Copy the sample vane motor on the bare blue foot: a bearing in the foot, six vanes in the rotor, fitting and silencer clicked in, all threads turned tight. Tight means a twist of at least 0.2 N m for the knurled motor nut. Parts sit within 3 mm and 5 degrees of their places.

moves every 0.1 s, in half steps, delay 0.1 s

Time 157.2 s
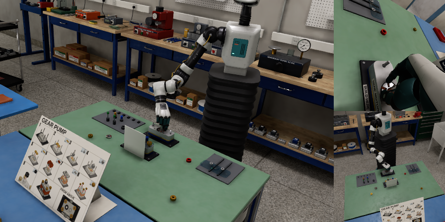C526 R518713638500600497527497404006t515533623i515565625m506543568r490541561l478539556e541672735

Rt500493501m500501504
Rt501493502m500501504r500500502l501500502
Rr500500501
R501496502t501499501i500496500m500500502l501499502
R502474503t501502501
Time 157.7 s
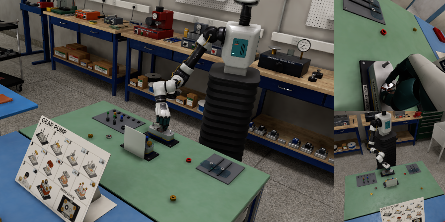C526 R518713638500600496527496404007t514531624i516563625m506544573r490540566l479540558e541672735

R502446503t501503500i500496500
R503412500501498502500t500505500
R496404498504498502500t500504499i500496499m500500499l500500499
R469440488523492508500t500502500i500499500m500499500l500500499
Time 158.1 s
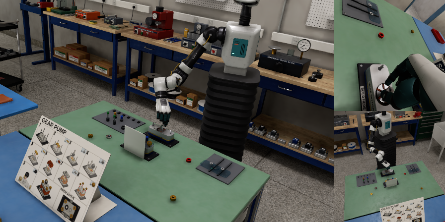C526 R518705639500600497528497404003t515534624i516559625m506544574r490540566l479539560e537670736

R441492481544484515500t500503499i500497499
R448536481545482514500t500499500i500501500
R473558488533486510500t501504499i501496499m500500499r500500499
R496564498516494505500t501506498i501494498m500500497r500500497l500500497
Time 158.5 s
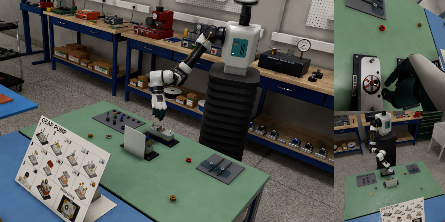C526 R509700637493598517535518408000t515537624i516556625m506543574r490540566l479539559e537666718

R502554503t501507498l501500497
R504532505t499497501i499504501m500500501r500500501l500500501
R502514503i499506502l500500502
Ri499505502
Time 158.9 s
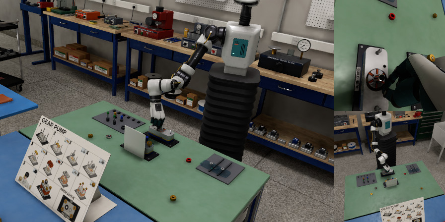C526 R509711637490597524537526411000t516540623i517553624m507543572r490540564l479539557e541667714

Rt500498501l500500501
hold
R503496500
hold
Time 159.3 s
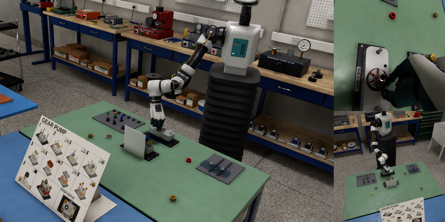C526 R508711637490597524536526410000t515536624i516558626m507543574r490540566l479539559e541667714

R503500500
R501504502
R501504502
R501502502
R503502500
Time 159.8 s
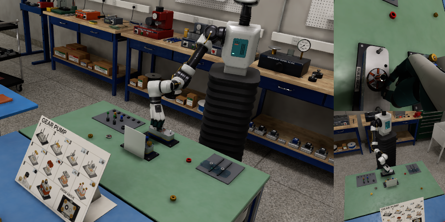C526 R508712636490597524536526410000t515536625i516558626m507543574r490540566l479539559e542667714

hold
R502502503
R502496503
Ri500503501
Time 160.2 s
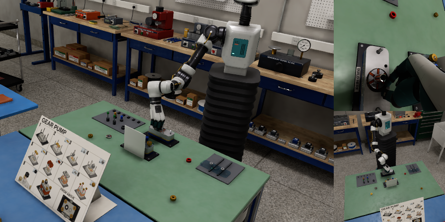C526 R508713636490597523536525410000t515536625i516556625m507543574r490540566l479539559e542667713

hold
hold
hold
Ri499502500
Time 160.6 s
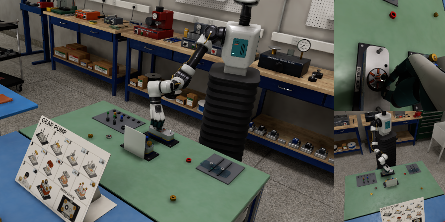C526 R508712636490597524536526410000t515536625i516558626m507543574r490540566l479539559e542667714

hold
R504498502
R507498502
R507498502
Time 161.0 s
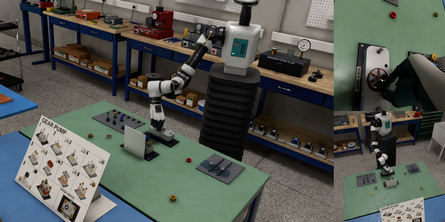C526 R509713637490597524536526410000t515536625i516558625m507543574r490540566l479539559e542667714

R507498502
R507500502
R507498502
R505492504
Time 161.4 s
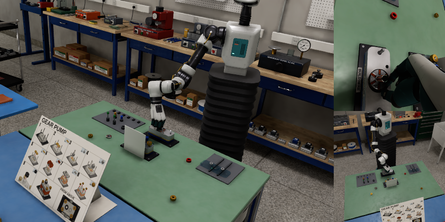C526 R509713637490597524536526410000t515536625i516557625m507543574r490540566l479539559e542667714

R502488503
R501484502
R502484499i500499500
hold
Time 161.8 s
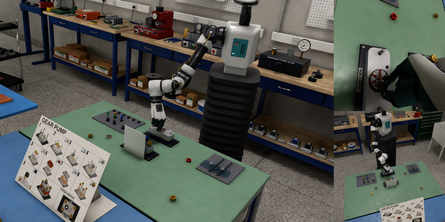C526 R510711637490597524536526410001t515536625i516559626m507543574r490540566l479539559e542668715

hold
hold
R497502502500498500500
R493506500
R493508500
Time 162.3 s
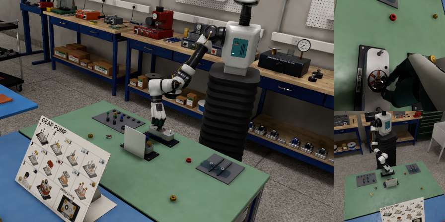C526 R509711637490597524537526411000t515536625i516558626m507543574r490540566l479539559e542667714

R496506498
R500506500
hold
R502502503
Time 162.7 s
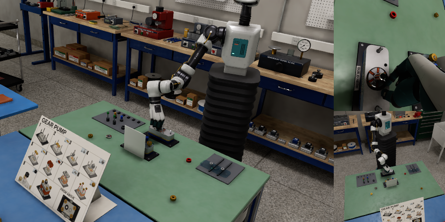C526 R508712636490597524537526411000t515536625i516558625m507543574r490540566l479539559e541667713

R502504503
hold
hold
Ri500503501
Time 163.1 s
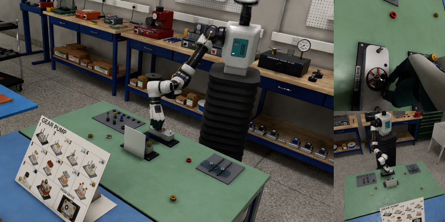C526 R508713636490597523537525411000t515536625i516556625m507543574r490540566l479539559e541667713

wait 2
R504502505i499504501
R506502505
hold
R506502505i499505501
R508502504
R509500506
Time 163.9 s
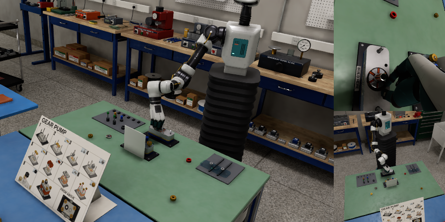C526 R508713637490597523537525411000t515536625i516557625m507543574r490540566l479539559e541667714

R508496504
R505492504
R502486503
R501484502
